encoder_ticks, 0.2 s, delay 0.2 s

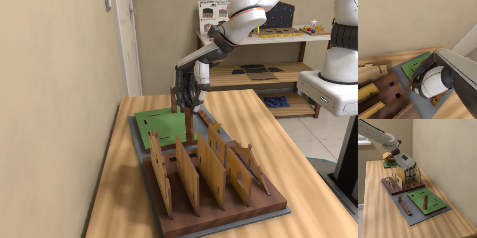R joints -28 28 90 -53 53 92, 717 258 166, 15 26 -95, 67 -74 -10, 6, tips 21 52 176, 30 84 179, 6 74 177, -18 75 173, -39 78 155. Torso joints 482. Base. Camera 832 994 533, -10 -87 -48, -99 13 -4
1728,2371,3072,1440,2655,3098,6,21,52,176,30,84,179,6,74,177,-18,75,173,-39,78,155,482,0,0,2048

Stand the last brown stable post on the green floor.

1721,2401,3037,1377,2803,3220,0,23,58,175,30,78,177,6,75,177,-18,75,173,-39,78,155,482,0,0,2048
